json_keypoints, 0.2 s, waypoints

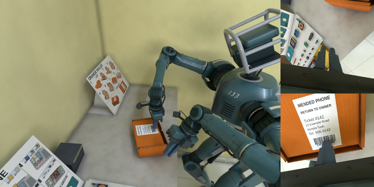R 440 -42 78, 0 0 -100, 10 -99 0, 0. L 425 205 161, 52 5 -85, -85 -8 -53, 10. Base. Camera 559 673 742, -5 -85 -53, -100 7 -2
{"right": {"points": [439.6, -42.8, 198.0, 439.0, -32.5, 78.0, 441.0, -52.4, 78.0]}, "left": {"points": [362.0, 199.4, 263.4, 412.1, 204.1, 153.4, 437.5, 206.6, 169.2]}, "base": [0.0, 0.0, 0.000]}

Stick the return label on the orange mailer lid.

{"right": {"points": [439.1, -42.1, 211.0, 439.0, -32.5, 91.0, 441.0, -52.5, 91.0]}, "left": {"points": [361.5, 197.9, 263.3, 411.9, 203.3, 153.5, 437.3, 205.8, 169.4]}, "base": [-0.1, 0.0, 0.000]}
